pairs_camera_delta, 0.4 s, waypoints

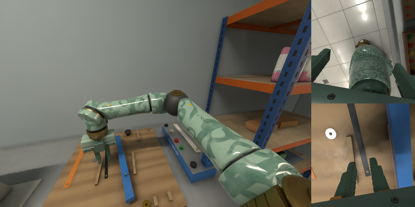R -214 230 432, 0 94 35, 91 -14 38, 24. L -369 416 -83, 6 95 30, 25 -31 92, 110. Base. Head -46 20. Camera 424, 0 -94 -35

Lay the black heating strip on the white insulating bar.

R: position x=-22 y=+15 z=+64 rotation rx=+0.3 ry=+0.4 rz=+0.5 | L: position x=+0 y=+0 z=+0 | base forward=+0 left=+0 turn_left=+0.0
